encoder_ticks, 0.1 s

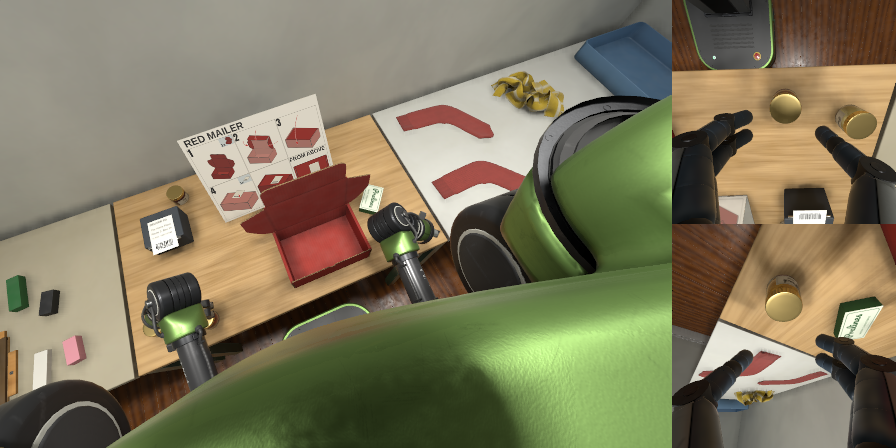R joints 3 -31 126 -49 -102 -42, 294 -364 130, 36 -38 -85, 73 69 0, 69, tips 0 -43 146, 12 42 147, -12 42 147. L joints 1 -28 130 -40 -94 -104, 291 296 131, 0 0 -100, 12 99 0, 68, tips 0 43 145, 12 -42 147, -12 -42 147. Torso joints 727. Base. Camera 83 -23 908, 36 -15 -92, -39 -92 0
2081,1698,3480,1485,886,1568,69,0,-43,146,12,42,147,-12,42,147,2065,1735,3524,1598,978,862,68,0,43,145,12,-42,147,-12,-42,147,727,0,0,2048

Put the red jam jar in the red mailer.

2081,1697,3491,1483,878,1559,69,0,-43,146,12,43,147,-12,43,147,2065,1736,3535,1597,969,855,69,0,44,145,12,-42,146,-12,-42,146,704,0,0,2048
